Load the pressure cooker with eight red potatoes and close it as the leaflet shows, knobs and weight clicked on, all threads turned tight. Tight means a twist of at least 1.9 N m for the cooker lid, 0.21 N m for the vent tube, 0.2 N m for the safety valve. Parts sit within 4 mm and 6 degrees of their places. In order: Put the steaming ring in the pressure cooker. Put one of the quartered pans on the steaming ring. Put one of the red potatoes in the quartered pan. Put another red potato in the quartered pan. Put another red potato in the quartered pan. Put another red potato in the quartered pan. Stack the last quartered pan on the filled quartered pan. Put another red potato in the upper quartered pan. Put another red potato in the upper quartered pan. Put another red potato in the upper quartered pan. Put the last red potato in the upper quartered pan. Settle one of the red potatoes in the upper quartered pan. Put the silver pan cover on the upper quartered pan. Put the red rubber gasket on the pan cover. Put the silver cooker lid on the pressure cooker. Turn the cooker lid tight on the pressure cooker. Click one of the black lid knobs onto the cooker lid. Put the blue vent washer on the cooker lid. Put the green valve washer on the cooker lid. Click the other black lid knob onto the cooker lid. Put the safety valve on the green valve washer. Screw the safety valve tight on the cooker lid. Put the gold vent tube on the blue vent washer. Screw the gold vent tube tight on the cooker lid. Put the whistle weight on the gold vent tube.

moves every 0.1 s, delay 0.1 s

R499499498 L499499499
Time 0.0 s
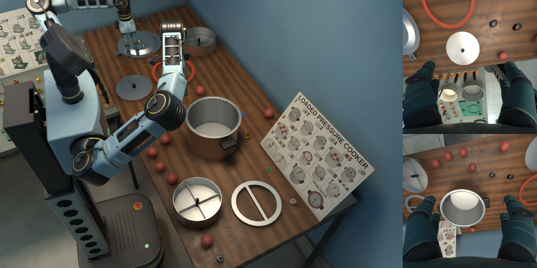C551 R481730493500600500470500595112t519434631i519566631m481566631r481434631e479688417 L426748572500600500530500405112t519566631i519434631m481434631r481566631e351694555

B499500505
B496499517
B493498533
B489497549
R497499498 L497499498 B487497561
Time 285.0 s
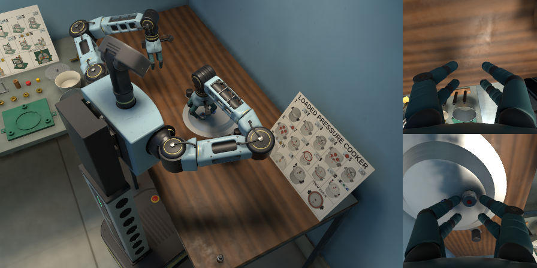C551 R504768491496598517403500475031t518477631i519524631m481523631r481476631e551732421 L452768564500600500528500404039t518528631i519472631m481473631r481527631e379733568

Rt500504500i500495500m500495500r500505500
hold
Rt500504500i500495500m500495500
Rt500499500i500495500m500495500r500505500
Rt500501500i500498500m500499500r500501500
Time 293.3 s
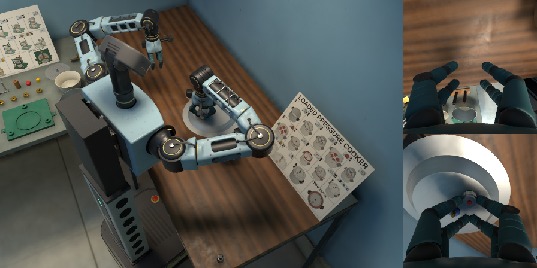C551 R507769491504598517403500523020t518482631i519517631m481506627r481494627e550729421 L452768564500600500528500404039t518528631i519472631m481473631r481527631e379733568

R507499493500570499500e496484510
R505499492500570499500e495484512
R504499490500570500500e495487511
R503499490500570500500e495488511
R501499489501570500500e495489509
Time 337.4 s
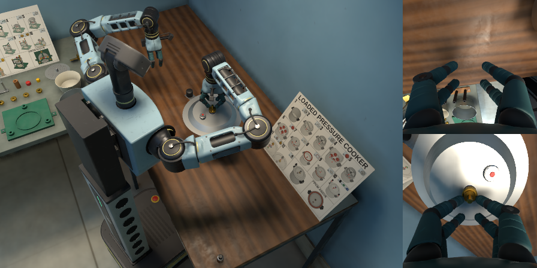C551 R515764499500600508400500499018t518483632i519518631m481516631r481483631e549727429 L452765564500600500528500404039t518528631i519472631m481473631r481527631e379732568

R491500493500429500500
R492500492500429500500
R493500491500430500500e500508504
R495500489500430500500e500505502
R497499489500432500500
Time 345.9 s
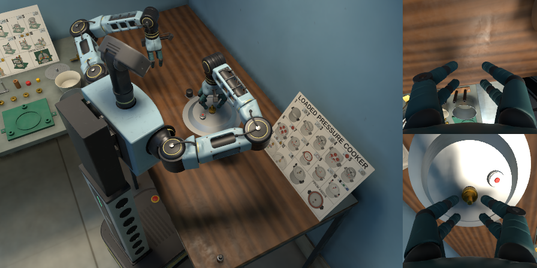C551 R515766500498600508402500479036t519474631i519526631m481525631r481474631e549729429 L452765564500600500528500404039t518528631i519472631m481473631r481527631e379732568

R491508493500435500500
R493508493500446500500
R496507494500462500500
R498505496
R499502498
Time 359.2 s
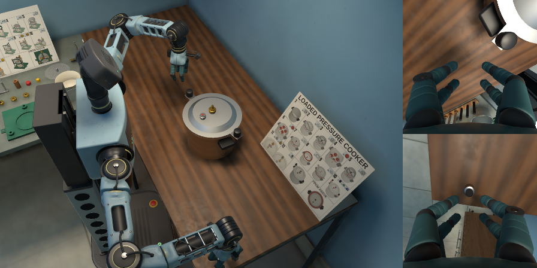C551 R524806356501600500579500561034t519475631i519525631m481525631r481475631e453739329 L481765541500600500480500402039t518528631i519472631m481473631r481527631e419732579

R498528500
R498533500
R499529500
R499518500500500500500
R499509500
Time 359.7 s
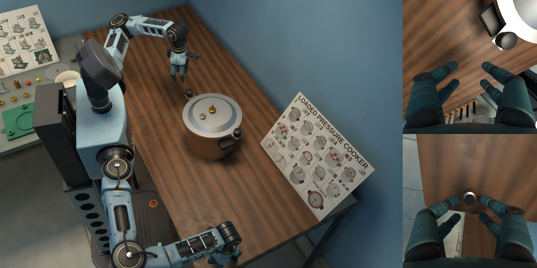C551 R524816356500600500579500561034t519475631i519525631m481525631r481475631e455740329 L481765541500600500480500402039t518528631i519472631m481473631r481527631e419732579

hold
hold
hold
Rt500506500i500494500m500494500r500506500
Rt500512500i500488500m500488500r500512500
Rt500512500i500487500m500488500r500513500
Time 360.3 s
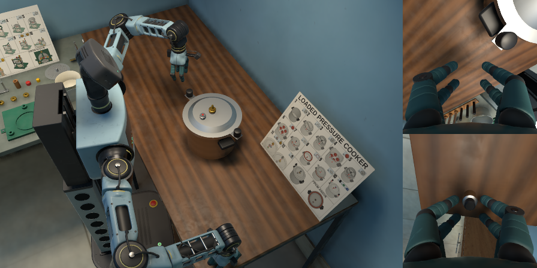C551 R524819356500600500579500561032t519476631i519524631m481524631r481476631e456740330 L481765541500600500480500402039t518528631i519472631m481473631r481527631e419732579

Rt500503499i500494498m500494498r500506498
Rt500512494i500479490m500482491r500518491
Rt500523487i500464478m500470480r500530480
R499497501t500528484i500459472m500466476r500533476
R499485506i500460473m500474481r500526481
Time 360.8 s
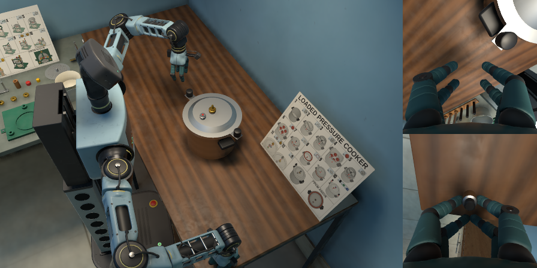C551 R524819356500600500579500561018t519483630i519517631m481506626r481495626e456740330 L481765541500600500480500402039t518528631i519472631m481473631r481527631e419732579

R498472515t500528485i500458471m500473481r500527481
R497462534
R496460553
R496460567
R496461574
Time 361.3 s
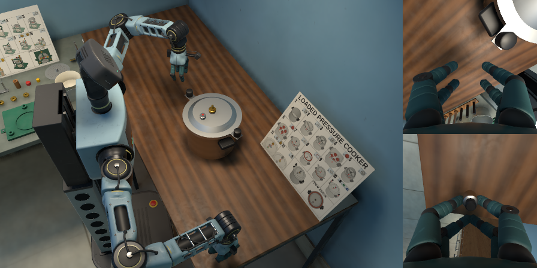C551 R524808365500600500579500561017t519484630i519517631m481505626r481495626e457740330 L481765541500600500480500402039t518528631i519472631m481473631r481527631e419732579

R495461577
R495462578e549498523
R495462578e553496530
R494462578e554491536 Le499499500
R494462578
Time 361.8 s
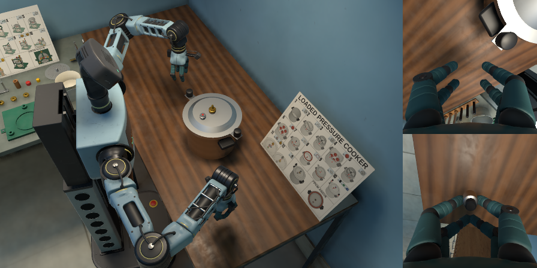C551 R523793396500600499579500561017t519484630i519517631m481505626r481495626e474740337 L481765541500600500480500402039t518528631i519472631m481473631r481527631e419732579

R494461578
R494462578
R495462578
R495462578e538479566
R494462578t499527486r500527480
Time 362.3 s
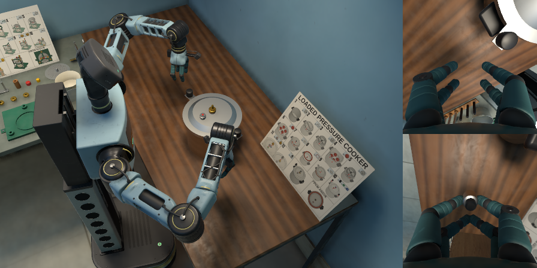C551 R521777428500600499579501561017t519484630i519517631m481505626r481495626e495735357 L481765542500600500480500402039t518528631i519472631m481473631r481527631e419732579

R494462578
R494464578
R494466579
R494470579e500478579
R495477575501501499500
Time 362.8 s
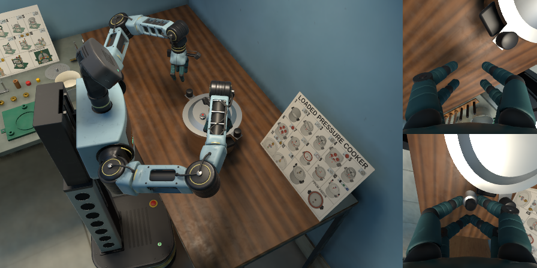C551 R520762461499600499579501561017t518484630i519517631m481505626r481495626e505725388 L481765542500600500480500402039t518528631i519472631m481473631r481527631e418731579

R495485569
R496494557
R497500543
R499502525
R499502511
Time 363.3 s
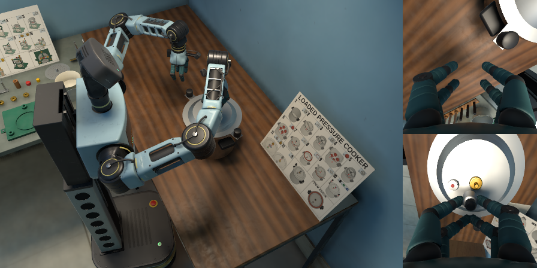C551 R518756488499600498580501560017t518484630i519517631m481505626r481495626e501720416 L481765542500600500480500402039t518528631i519472631m481473631r481527631e419731579

hold
R500500499
hold
hold
R500505499503500498500
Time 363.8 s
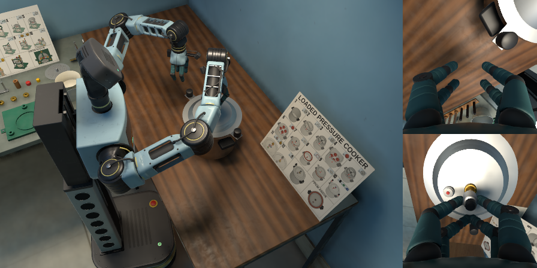C551 R518757491500600500580500560017t518484630i519517631m481505626r481495626e501720419 L481765542500600500480500402039t518528631i519472631m481473631r481527631e418732579

R500511499505500497500
R500515498i500458469
R499515498
R499513498501500499500
R499512499
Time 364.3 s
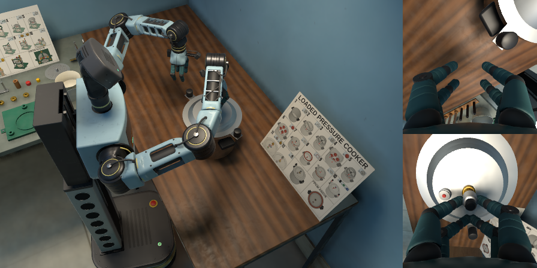C551 R518761491503600504580495560017t518484630i519517631m481505626r481495626e502723416 L481765542500600500480500402039t518528631i519472631m481473631r481527631e418732579

hold
hold
hold
R499500499
hold
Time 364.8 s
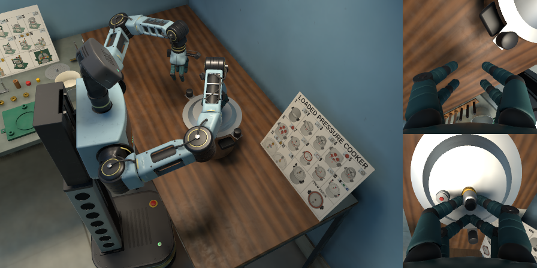C551 R518764491503600504580495560017t518484630i519517631m481505626r481495626e503724415 L481765542500600500480500402039t518528631i519472631m481473631r481527631e418732579

hold
hold
hold
R499499498
Rt501526487i499458469
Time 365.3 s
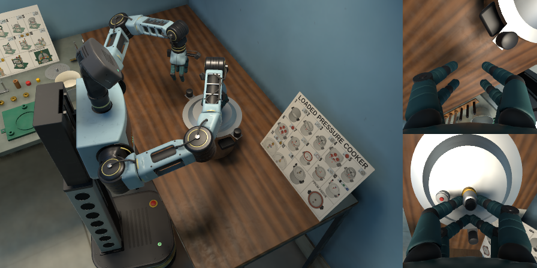C551 R518764491503600504580495560017t518484630i519517631m481505626r481495626e503724415 L481765542500600500480500402039t518528631i519472631m481473631r481527631e418732579

hold
hold
R499500498
R499502498
R499504498
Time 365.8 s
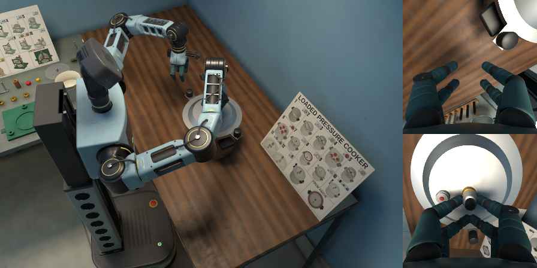C551 R518764491503600504580495560017t519484630i519517631m481505626r481495626e503724415 L481765542500600500480500402039t518528631i519472631m481473631r481527631e418732579

R500504498e500499500
R500504498
R500506498
R500507499
R500508499
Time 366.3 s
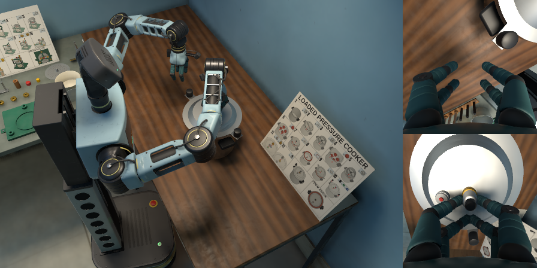C551 R518765491503600504580495560017t519484630i519517631m481505626r481495626e503724414 L481765542500600500480500402039t518528631i519472631m481473631r481527631e418731579

R500509499
R500510499
R499510499
hold
hold
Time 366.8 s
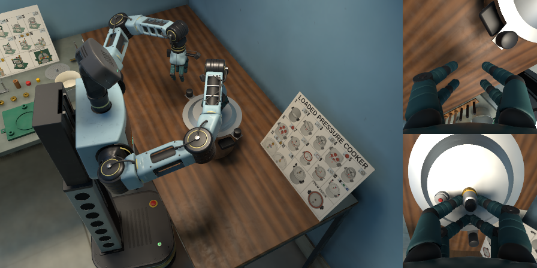C551 R518766491503600505580494560017t519484630i519517630m481505626r481495626e503725414 L481765542500600500480500402039t518528631i519472631m481473631r481527631e419732579

hold
R499506498t499520491i499466479m500479486r500521486
R499505498t500507498i500487495m500492496r500508496
Rt500499500i500501500m500501500r500499500
R500504499t500497500i500503500m500503500r500497500
R500502499t500495500i500504500m500505500r500495500
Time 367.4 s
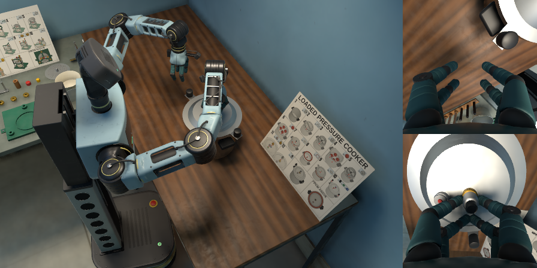C551 R518767491503600505580495560021t519482630i519519631m481507627r481493627e503725414 L481765542500600500480500402039t518528631i519472631m481473631r481527631e419732579

R499497499t500492500i500506500m500512502r500488502
R499483498t500491501i500505500m500514503r500486503
R498467498t500496501m500513503r500487503
R498455497t499500501m500508503r500491503
R496452493m500505502
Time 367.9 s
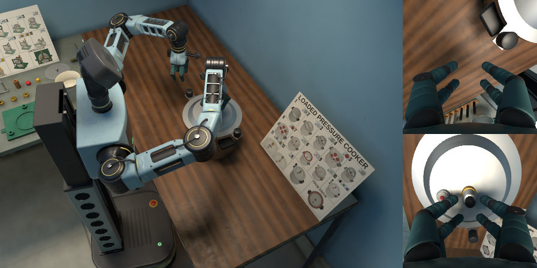C551 R518762491503600504580495560036t519473631i519525631m481521629r481479629e503724415 L481765542500600500480500402039t518528631i519472631m481473631r481527631e418732579

R490465475499500500500e499482483
R483481454499500501500e505486458
R478500436498500501500m500501500r500499500e508492437
R475514427498500502500e507502429
R473525426e503510428
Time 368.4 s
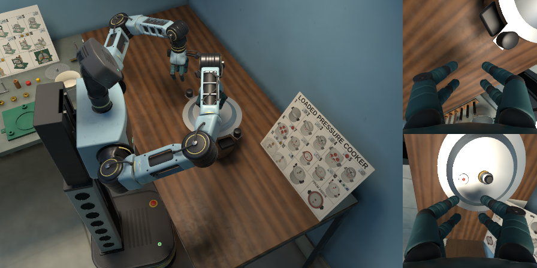C551 R513751477504600503580495560034t518475631i519525631m481524631r481475631e503717404 L481765542500600500480500402039t518528631i519472631m481473631r481527631e419732579

R473531427498500503500
R473533430497500503500
R475533432
R478529443
R483522456498500502500
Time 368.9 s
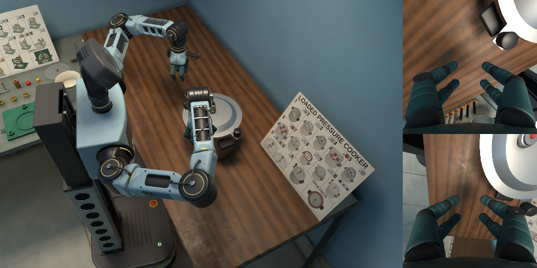C551 R503764448502600502580497560034t518475631i519525631m481525631r481475631e502723375 L481765542500600500480500402039t518528631i519472631m481473631r481527631e418732579

R489514474
R494507487
hold
hold
hold
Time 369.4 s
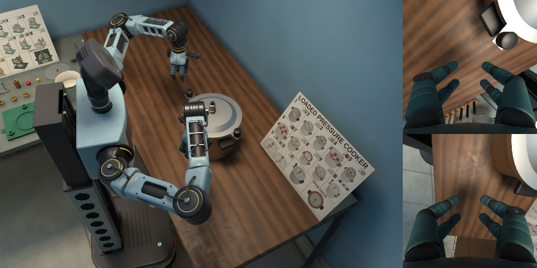C551 R499768440501600500580499560034t518475631i519525631m481525631r481475631e498727364 L481765542500600500480500402039t518528631i519472631m481473631r481527631e418732579

hold
hold
hold
hold
hold
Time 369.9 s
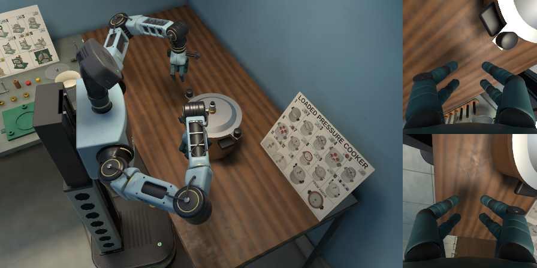C551 R499768439500600500580500560034t518475631i519525631m481525631r481475631e498727364 L481765542500600500480500402039t518528631i519472631m481473631r481527631e418732579

hold
hold
hold
hold
hold
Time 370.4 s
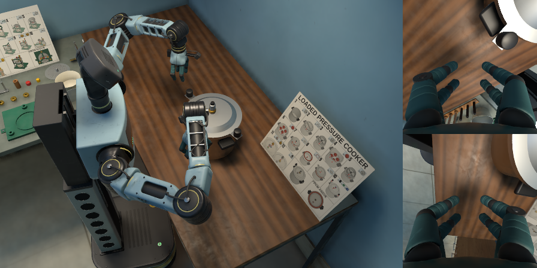C551 R499768439500600500580500560034t518475631i519525631m481525631r481475631e498727364 L481765542500600500480500402039t518528631i519472631m481473631r481527631e418732579

done
